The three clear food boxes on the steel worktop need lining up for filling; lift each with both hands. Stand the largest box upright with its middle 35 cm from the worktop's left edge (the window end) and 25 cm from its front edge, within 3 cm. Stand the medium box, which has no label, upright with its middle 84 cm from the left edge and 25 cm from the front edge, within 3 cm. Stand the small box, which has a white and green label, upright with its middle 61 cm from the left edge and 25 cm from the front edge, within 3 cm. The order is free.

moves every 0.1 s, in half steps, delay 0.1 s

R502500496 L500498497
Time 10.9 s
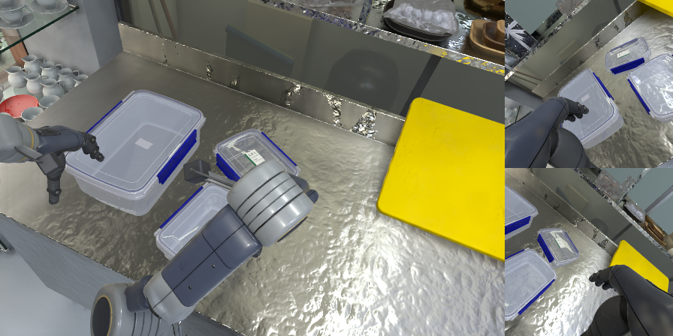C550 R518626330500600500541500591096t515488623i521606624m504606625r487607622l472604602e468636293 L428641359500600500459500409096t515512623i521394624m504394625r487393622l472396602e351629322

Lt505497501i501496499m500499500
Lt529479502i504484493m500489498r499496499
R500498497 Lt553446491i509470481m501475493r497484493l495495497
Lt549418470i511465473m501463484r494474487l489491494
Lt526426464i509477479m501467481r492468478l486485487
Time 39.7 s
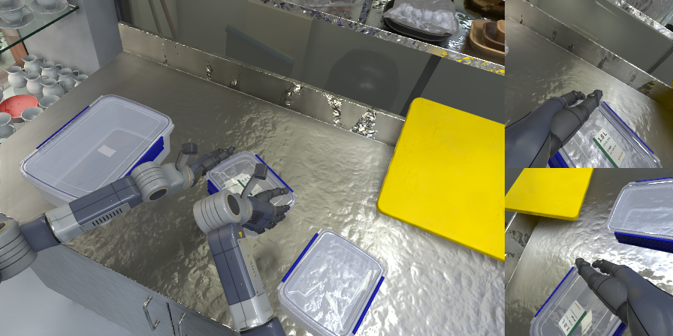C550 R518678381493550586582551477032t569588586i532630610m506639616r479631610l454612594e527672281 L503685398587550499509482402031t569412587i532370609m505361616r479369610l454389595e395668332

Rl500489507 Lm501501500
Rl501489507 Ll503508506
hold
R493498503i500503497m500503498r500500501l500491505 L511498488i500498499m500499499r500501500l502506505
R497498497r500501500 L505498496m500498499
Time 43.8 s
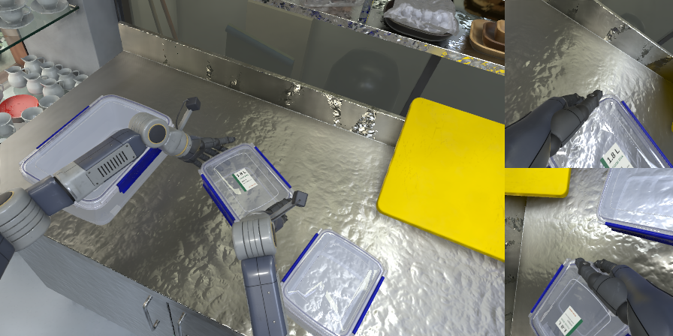C550 R517673374475530592562578491032t569588586i531629610m507639615r479632610l454610596e531681269 L499679402580551468499447415013t569412587i530386618m505382626r482390621l459407604e402652339

R413516452507524512500r500493505e413546488 L477522434492542506500i496531507
R430532467509518511500e419546476 L485536440494534505500i496532507
R455542485509508508500m496494505e436542465 L498550453494526502500i495533507
R476540499509500505500i503489507e460532466 L508550462
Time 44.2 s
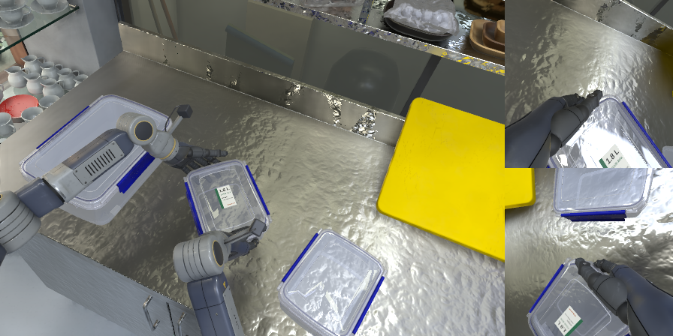C550 R503679362493531595554581478032t569588586i531629610m506639615r479632610l454610596e515690267 L491683393568555452485446417013t569412587i530386618m505382626r481390620l459406604e398654338

R489530509e477522472 L513540469i495533506
R492514512i503488507m496493505r499492505 L516524472496510501500
Rm496492505
R490494513 L513506472i496533506
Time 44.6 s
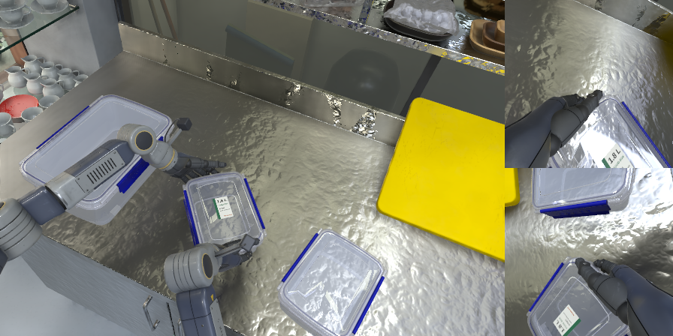C550 R501687360495532595552582475032t569588586i532630610m505639615r480630611l454610596e509694262 L491691392566555449482446418013t569412587i530387618m505382626r481390620l459406604e399657337

Li496534505
Ri503490505m497495504r499495503l500501499 Li496530506m500496499r500495499l499496499
R493492508i503493504m497498502r498498501l500503498 L511504478i496526506m500493497r499493498l498494498
R496492498i503494504m497498501r498499501e492512481 L508504488i495525506
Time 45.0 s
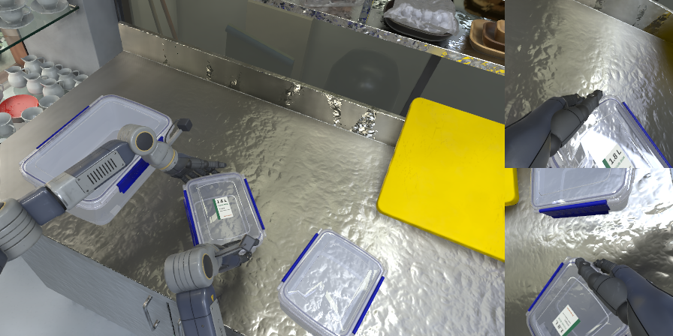C550 R501687360495532595552582475032t569588586i532629610m505640615r479630611l454610595e509694262 L490691392566555449482446418013t569412587i531388619m505380626r481387620l458404604e398658337

R503492487i503495504m497498501r498499501e486516473 L504502499i496523505
R506492479i503495503m498498501r499499501e491516469 L498498510494508499500i497519504m500499500
R510494471i503496503r499500500 L495496519i498511502
R514494466i502498501m500500501 L491494528i499504500
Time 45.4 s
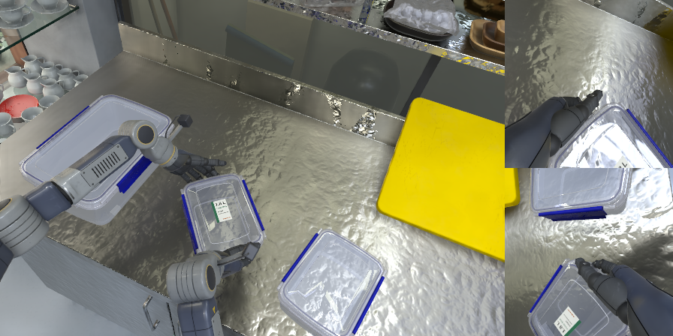C550 R502685356493529596552583479030t569588586i534626612m503639615r478631610l454613594e507697258 L490691395564554446480444420007t569412587i527406623m505375624r480383619l457400602e402655338

R510474471i501501499m502503498r500502498 L490474523i501489498
R505444483i499503498m503502498r501502498l500499500 L493442511i503481496m500501500r500501500l500501500
R506420498502494499500i499514488m502511490r500511490l498506494 L501418504500494500500i504470490m500484491r499485491l497489493
R509410508503484497500i499517484m501516483r499515486l497511488 L505406503499484498500i505465481m500475483r498479486l496485490e485460510
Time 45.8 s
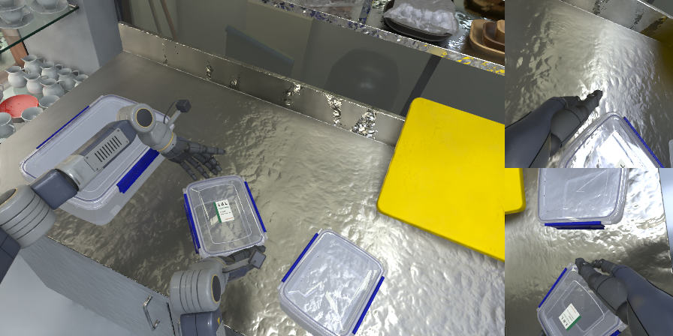C550 R504675352491527596553583482035t569588586i534631608m505643612r478635607l454614593e508696260 L489681400565553446480443420018t569412587i529388619m505372622r480380617l456398601e406648340

R510414525505474496500i500515485r499513487l497509490 L512408496497476497500i505467475m500475480r497474478l496482486e476468509
R508422542505468496500l498505494 L519416479497472497500i503480482m500483483r498483483l497487487e470480504
R504434553505466496500 L523428468496470495500i501491489m500491489r499490489l498491489e467488501
R501444553506464495500l500501499 L521438465495468494500
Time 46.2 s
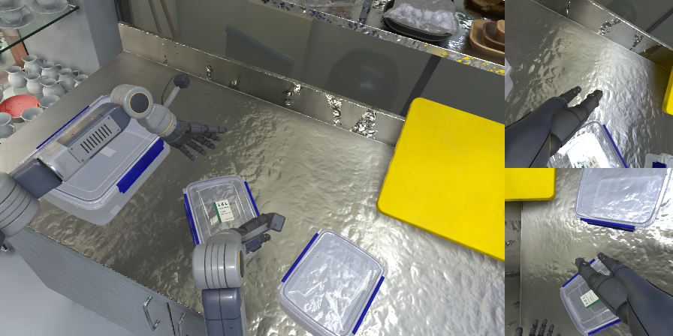C550 R505659359473525593557582495049t569588586i535646593m505656598r477648594l450623582e512689269 L492664398575551457493442419047t569412587i534356596m506345601r477354596l452380586e401643341

R500454548506464495500 L518446468496468495500
R501460543506466495500 L515450470496468495500
R503466536506466495500 L513458472495468494500
R504470530506464495500 L508462475495468494500
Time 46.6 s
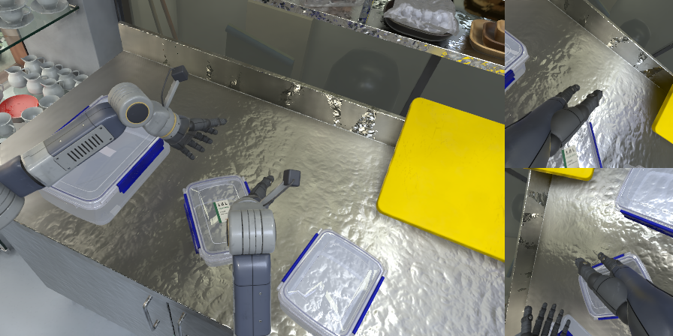C550 R504649370450523584559579514049t569588586i535646593m505657597r477648594l451624582e516680278 L496653392585547476511440421049t569412587i534354593m506343597r477352593l451376582e395640342

R504474525507464497500 L506466475495468497500
R506478521507466497500 L503472475495468497500e493476501
R505484516505466496500 L500476474496468495500
R506486513505466496500 L497480474496468495500
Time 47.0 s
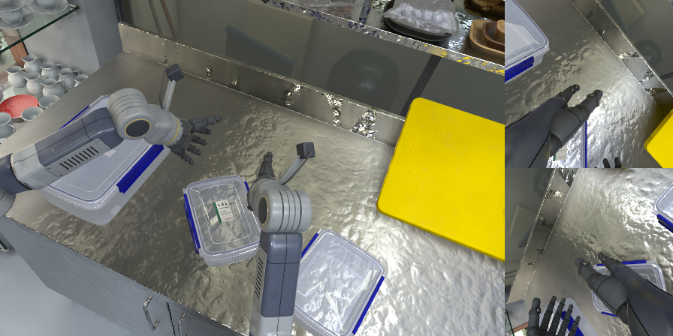C550 R504644375430521568555577534049t569588586i535646593m505657597r477648594l451624582e521674281 L497646388590544496528437428049t569412587i534354593m506343597r477352593l451376581e392636342

R506492511506464495500e526474510 L496486473495468497500
R509498508506464495500 L496490470496468495500
R512504506506466495500 L494496467496468495500
R514506502506466495500 L491500466496468495500e507486502
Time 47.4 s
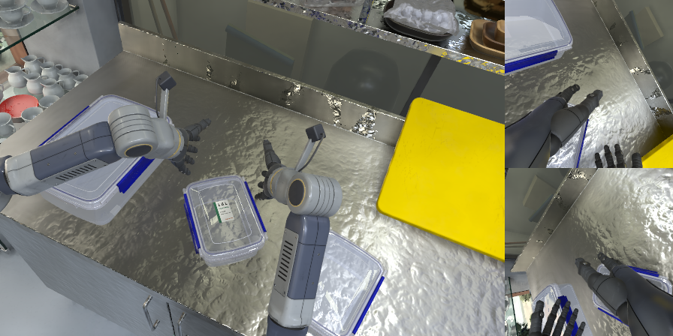C550 R505643377414521547546573551049t569588586i535646593m505657597r477648594l451624582e525668284 L496643383589541518543433439049t569412587i534354593m506343597r477352593l451376581e392633342

R514516499505466493500 L488510466495468497500
R515524496505466493500 L487518464495468497500
R518536493506466495500 L487530462496470495500e539576497
R521552491506466495500 L487546459496470495500e567650482
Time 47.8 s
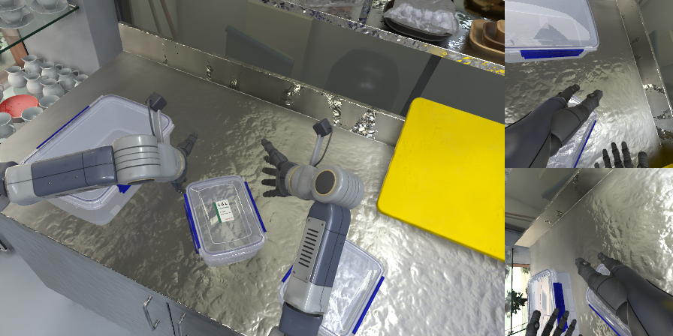C550 R509649376405524521532569566049t569588586i535646593m505657597r477648594l451624582e530663285 L493647376583539540555430455049t569412587i534354593m506343597r477352593l451376581e396638342

R519560492505472496500 L486558467496472495500e569652465
R515560493503480497500 L487562474497478497500e549620458
R508540494502488499500 L492542483499488498500e526572469
R501516494 L495516491e512528486
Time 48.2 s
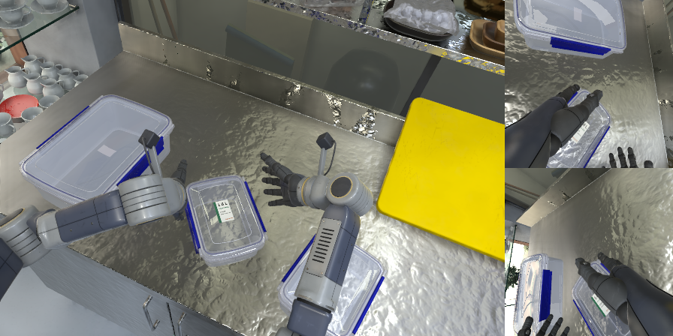C550 R512661375403525506521567572049t569588586i535646593m505657597r477648594l451624582e531662284 L490658371577538551560428465049t569412587i534354593m506343597r477352593l451376581e406661336

L497502497
hold
hold
hold
